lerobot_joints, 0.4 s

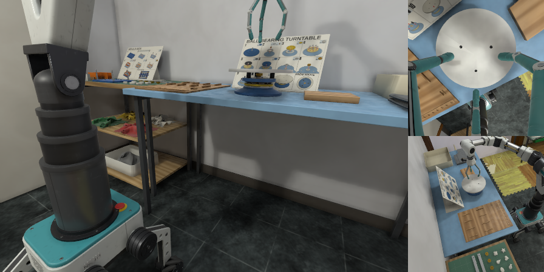R joints 112 55 -88 75 -86 105 -7, 610 -355 1000, 0 0 -100, -89 -46 0, 98, tips 0 -56 200, 48 28 199, -48 28 199. Torso joints 250. Base. Camera -246 -604 879, 81 49 -33, 52 -85 2
{"j1.pos": 111.9, "j2.pos": 55.2, "j3.pos": -88.2, "j4.pos": 74.8, "j5.pos": -86.0, "j6.pos": 105.4, "j7.pos": -7.1, "grip.pos": 56, "thumb_x.pos": 0.0, "thumb_y.pos": -55.6, "thumb_z.pos": 199.6, "index_x.pos": 47.9, "index_y.pos": 28.2, "index_z.pos": 199.4, "middle_x.pos": -48.1, "middle_y.pos": 28.0, "middle_z.pos": 199.5, "t1.pos": 249.8, "forward.pos": 0.0, "left.pos": 0.0, "turn_left.pos": 0.0}

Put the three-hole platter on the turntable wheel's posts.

{"done": true}
